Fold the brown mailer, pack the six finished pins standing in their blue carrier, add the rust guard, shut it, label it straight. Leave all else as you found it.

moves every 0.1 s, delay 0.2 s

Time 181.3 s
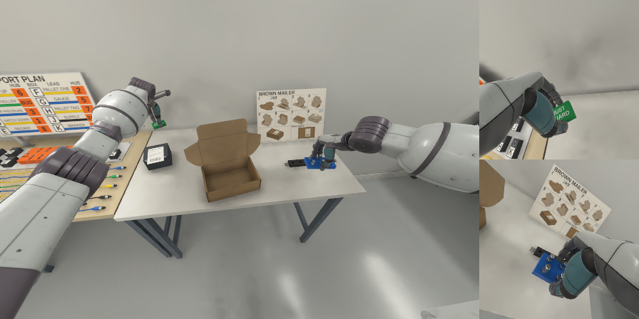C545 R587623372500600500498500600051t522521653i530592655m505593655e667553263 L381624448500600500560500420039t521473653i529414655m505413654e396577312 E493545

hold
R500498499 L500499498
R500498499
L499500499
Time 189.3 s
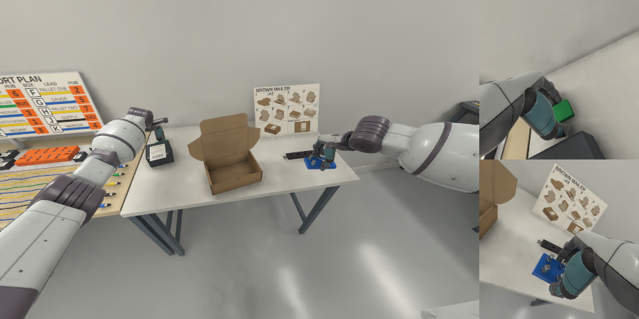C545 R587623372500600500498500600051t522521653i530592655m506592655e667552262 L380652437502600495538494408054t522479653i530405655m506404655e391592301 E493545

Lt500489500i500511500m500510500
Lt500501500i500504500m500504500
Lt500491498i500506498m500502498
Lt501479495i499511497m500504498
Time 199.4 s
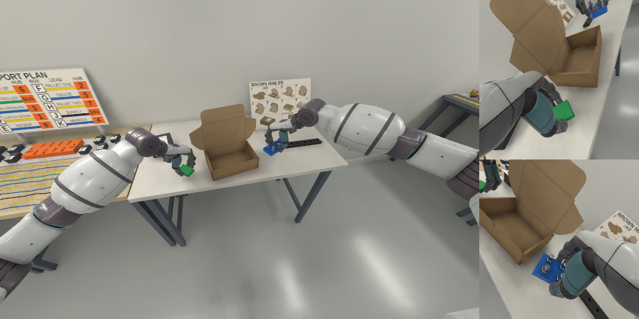C545 R545629404500600500440500580051t522521653i530592655m506592654e640568302 L434642375497600495453495412039t522471653i530412655m506412655e362605261 E493545

R514509499501518500500 L500511500
R513514499501516499500 L500511499
R511520499500512499500 L500507500
R507527499 L500505500
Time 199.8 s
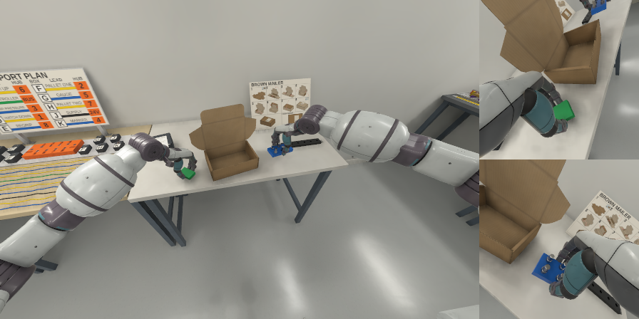C545 R552634404499600501466499594051t522521653i530592655m506592654e643570298 L434648375497600495453495412039t522471653i530412655m506412655e363607260 E493545

R504532499 L500505500
R502530500 L500505500
R500524500e497507500 L500504500
R499517500e498505501 L500504500
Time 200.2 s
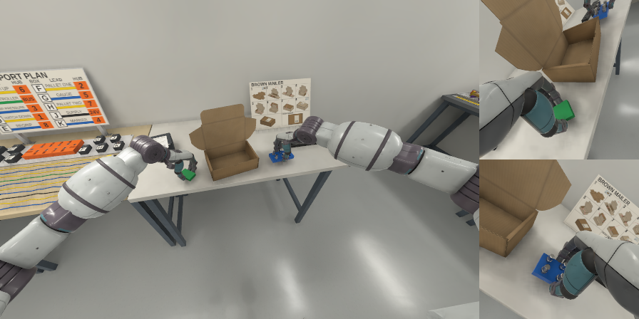C545 R554645404500600500471500596051t522521653i530592655m506592654e643574297 L434650375497600496453495412039t522471653i530412655m506412655e363607260 E493545

R500511500e499503500 L499504499
hold
R500500499t502515498i499490498m500495499
Rt502514498i499491498
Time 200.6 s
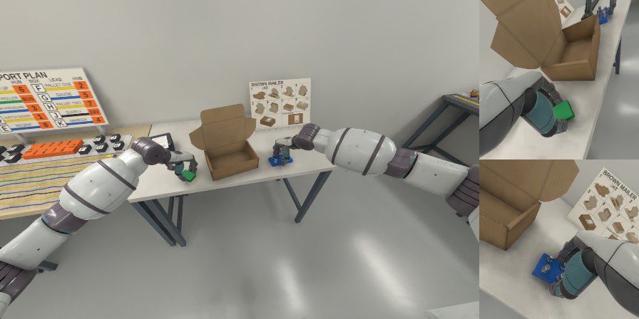C545 R554651404500600500471500596051t522521653i530591655m506592654e642576297 L434652375497600496453495412039t522471653i530412655m506412655e363608259 E493545

R500502499t501507499i500495499m500497499 Lt502480495i500513497m500508497
Rt499500500i501500500m500499500 Lt501484496i500510498m500506498
R500501500t500499500m500501500 Lt501492498i500505499m500503499
Ri500501500 Lt500499500i499500500m500500501
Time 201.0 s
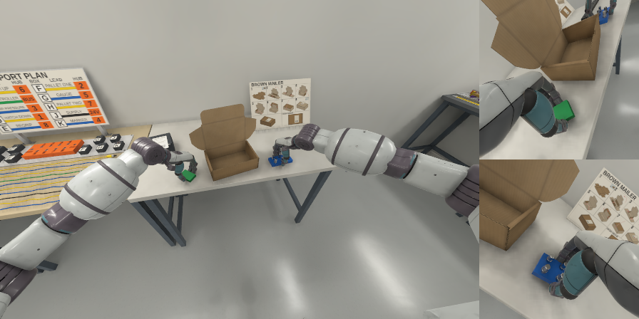C545 R554651404500600500471500596052t522520653i530592654m506592654e642576297 L434652375497600496453495412039t522472653i530412655m506412655e363608259 E493545

Rt500499500i500501500m500501500 Lt500499500i500499500m500499500
Ri500501500m500502500 Lt500499500
Rt500498500i500502500m500503500 Lt500499500i500499500m500499500
Rm500502500 Lt500500499
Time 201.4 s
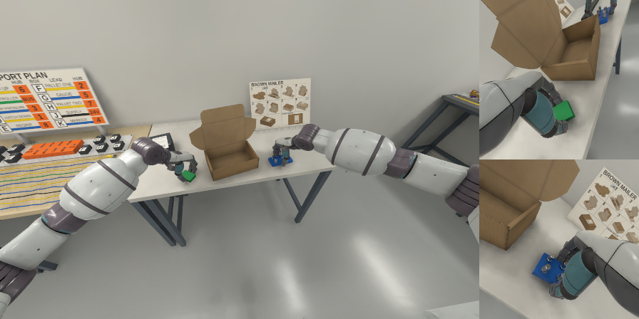C545 R554651404500600500471500596056t522518653i530594655m506594655e641576297 L434652375497600496453495412043t522474653i530411655m506410655e363608259 E493545

Rt500497500i500504500m500503500 Lt500503500i500497500m500496500
R500500500t500499500i500504500m500503500 Li500497500
Lt500503500m500498499
Lt500501500i500500499m500501500
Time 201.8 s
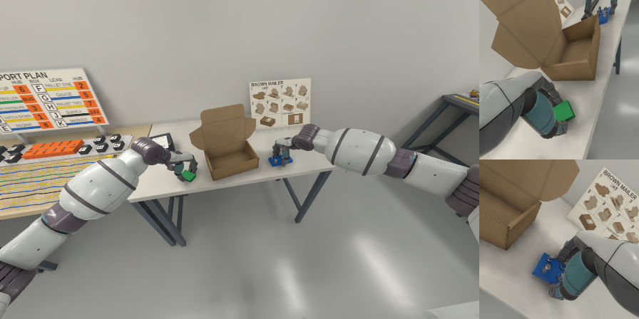C545 R554651404500600500471500596062t522516653i530598655m506598655e641576297 L434652375497600496453495412048t522476653i530408655m505407655e363608259 E493545

Rt500498500i500503500m500503500 Lt500503500i500498500m500498500
Lm500498500
Lt500502500
hold
R500493500 L500494500
R500480500 L500484500
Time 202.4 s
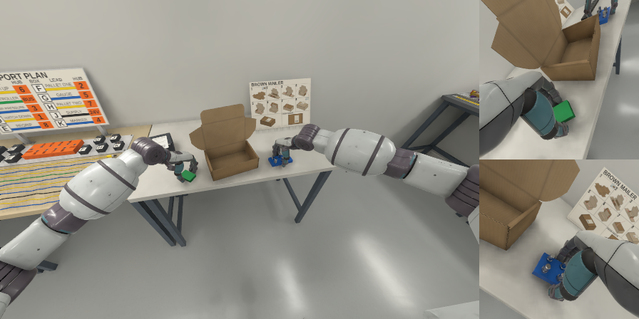C545 R554651404500600500471500596067t522514653i530601655m506602655e641576297 L434652375497600496453495412053t521479653i530405655m505405655e363608259 E493545

R500467500 L500472500e495488506
R500461500 L500465500e494485508
R502457494 L501461497500499499500
R505456484 L504460490500497499500
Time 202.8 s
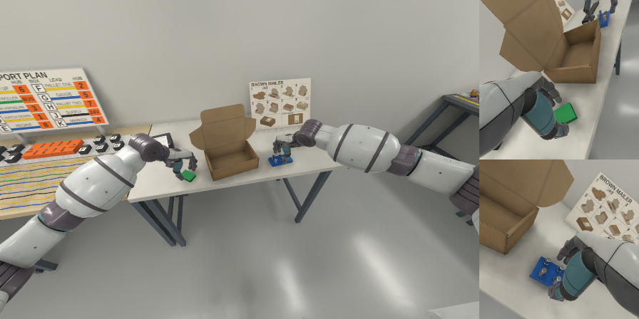C545 R554642404500600501471500596067t522514653i530601655m506602655e643572297 L434644375497600496453495412053t521479653i530405655m505405655e361604261 E493545

R508462470 L507463479500493500500
R512474456e526480472 L510471466501489500500
R514484447e529480465 L513479458501486500500
R515486445 L514482456502485499500
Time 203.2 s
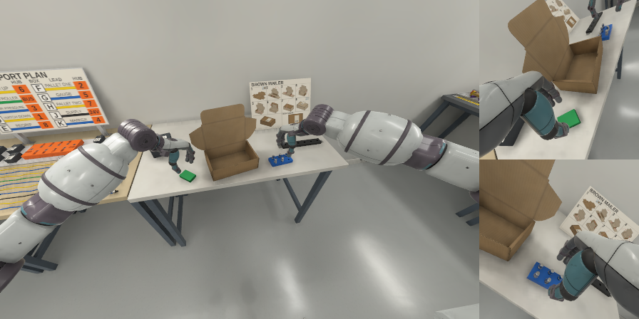C545 R556627398500600501471499596067t522514653i530601655m506602655e648567293 L436630371498600496457496410054t521479653i530405655m505405655e359601261 E493545

R514485445 L514481457502486499500
R514487446 L514484457501486499500
R511490457 L511487467500489500500
R506495478 L506493483500494500500
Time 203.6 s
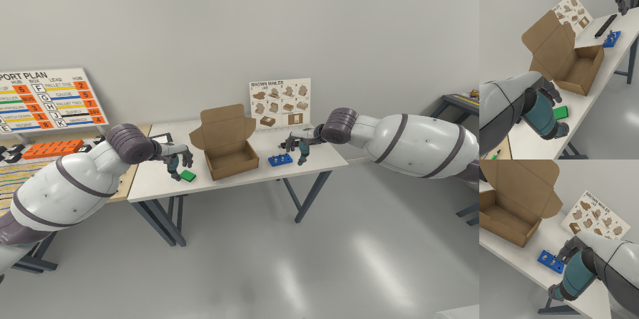C545 R563620373500600502471499596067t522514653i530601655m506602655e662557273 L442620351500600500478500402054t521479653i530405655m505405655e355601252 E493545

hold
hold
hold
hold
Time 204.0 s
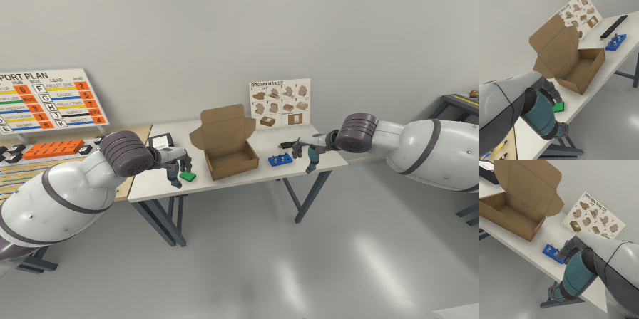C545 R565618365500600501471499596067t522514653i530601655m506602655e664555269 L444618345500600501486501401054t521479653i530405655m505405655e355602252 E493545

R501499498
R501499498 L501499498
R501499499 L501499499
R500500500
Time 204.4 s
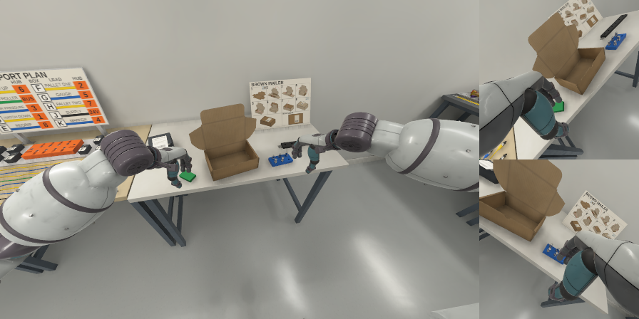C545 R565618365500600500471500596067t522514653i530601655m506602655e664555269 L444618345500600500486500401054t521479653i530405655m505405655e355602252 E493545

hold
hold
hold
Lt500503501i499495501m500504498
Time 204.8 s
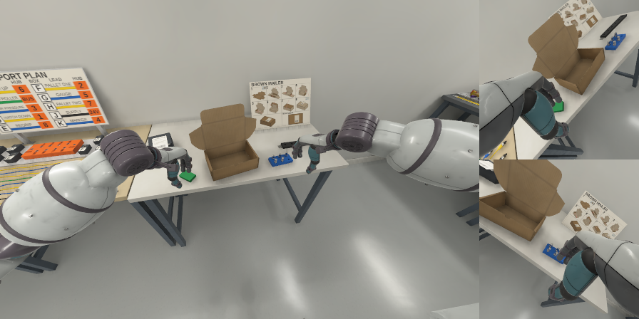C545 R565618365500600500471500596067t522514653i530601655m506602655e664554269 L444617344500600500486500401054t521479653i530405655m505405655e355602252 E493545

Lt500513502i497485502m501520487
R500500500 Lt500524501i494474500m502537464
Lt500528498i493474497m502534453
Lt500521497i495482496m502516460
Lm501502478
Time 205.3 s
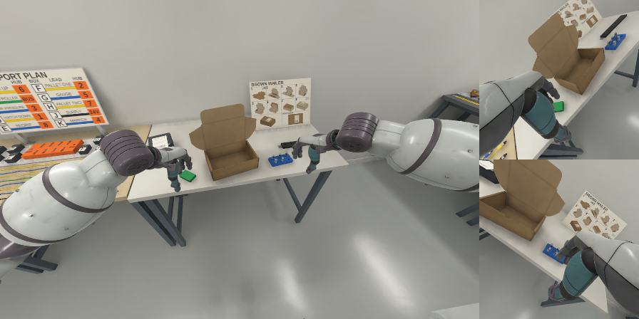C545 R565618364500600500471500596067t522514653i530601655m506602655e664554268 L444617344500600500486500401072t521503654i524379655m507442618e355602252 E493545

Lm501501489
Lm500501494
hold
B499500492
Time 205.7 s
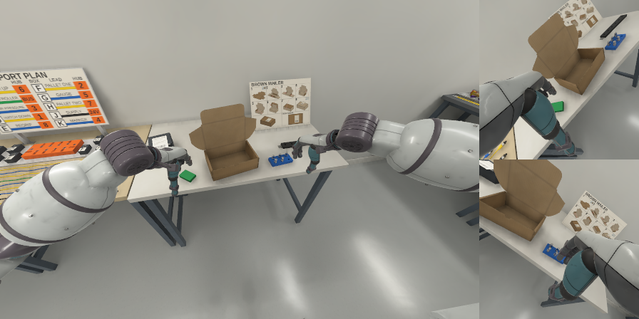C545 R565618364500600500471500596067t522514653i530601655m506602655e664554269 L444617344500600500486500401085t521513652i522370653m509445594e355602252 E493545

B497499478
B494498460
B491497445
L503499498500500501500 B489497434
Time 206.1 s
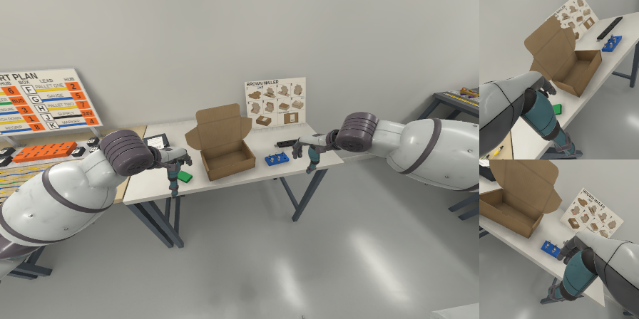C545 R565618364501600500471500596067t522514653i530601655m506602655e665554268 L445618344501600500486500401085t521514652i522370653m508445593e356602251 E493545

B489497429
B489497430
B490497435
L498500501 B492498445
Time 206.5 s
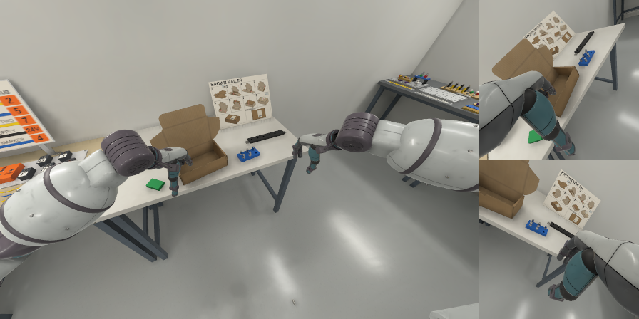C545 R565618365500600500471500596067t522514653i530601655m506602655e662554273 L445617344500600500486500401085t521514652i522370653m508445593e353602249 E493545

B494498459
B496499476
hold
B500500498
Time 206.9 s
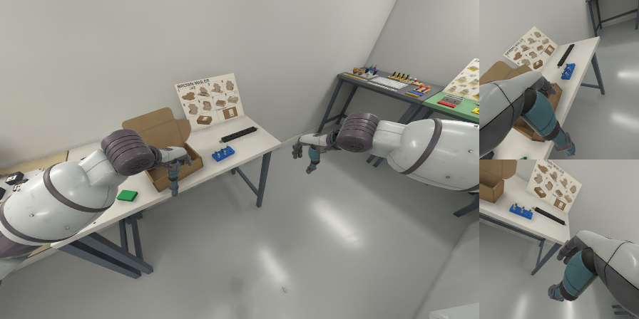C545 R565618365500600501471499596067t522514653i530601655m506602655e664554269 L444617344499600500486500401085t521514652i522370653m508445593e355602252 E493545

B500500499
B500500496
B499499494
B499499492
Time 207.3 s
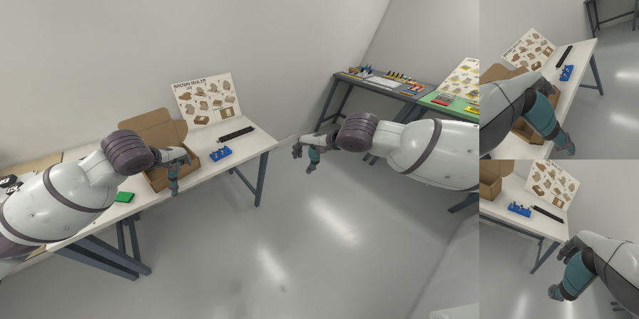C545 R565618364500600500471500596067t522514653i530601655m506602655e665554268 L445618344500600500486500401085t521514652i522370653m508445593e355602252 E493545

B498499490
B498500489
B498500488
B498500487
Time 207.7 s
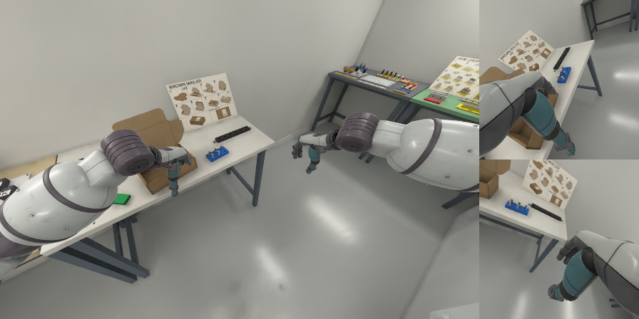C545 R565618364500600500471500596067t522514653i530601655m506602655e664554268 L444617344500600500486500401085t521514652i522370653m508445593e355602252 E493545

B498499486
B498499485
B498499484
B498499483
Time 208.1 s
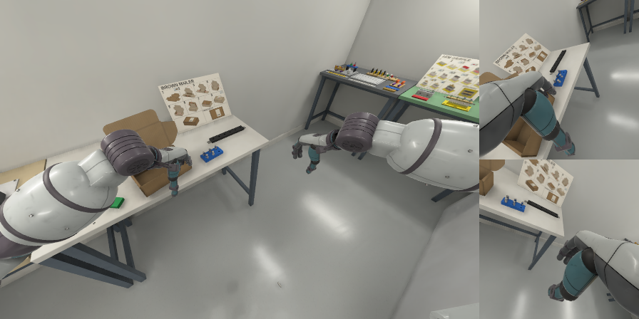C545 R565618365500600500471500596067t522514653i530601655m506602655e664554269 L444617344500600500486500401085t521514652i522370653m508445593e355602252 E493545

B497499482
B497499482
B497499482
B497499482
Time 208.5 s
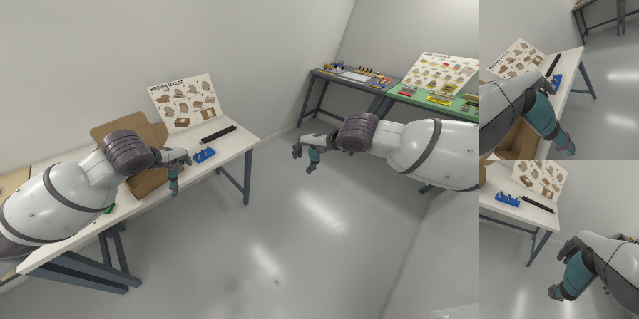C545 R565618364500600500471500596067t522514653i530601655m506602655e665554268 L444618344500600500486500401085t521514652i522370653m508445593e355602252 E493545

B497499481
B497499481
B497499481
B497499482
